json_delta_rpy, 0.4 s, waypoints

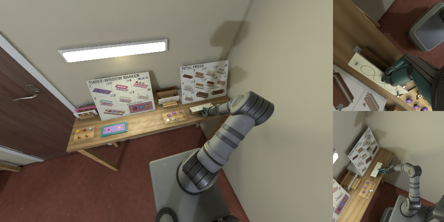R 462 -285 865, 94 -1 -34, -34 9 -94, 1, tips 13 31 105, 18 43 106, 4 46 105. Base. Camera 12 138 1542, 59 -16 -79, -26 -96 0

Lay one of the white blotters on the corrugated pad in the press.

{"arm": {"position": {"x": -6.3, "y": -0.3, "z": 2.0}, "rotation": {"roll": 0.0, "pitch": -0.5, "yaw": 0.4}, "grip": 0.14, "thumb": {"thumb_x": 0.6, "thumb_y": -5.8, "thumb_z": 0.2}, "index": {"index_x": -0.2, "index_y": 8.4, "index_z": 0.8}, "middle": {"middle_x": 0.0, "middle_y": 6.5, "middle_z": 0.0}}, "base": {"forward": -0.1, "left": 0.3, "turn_left": 0.0}}
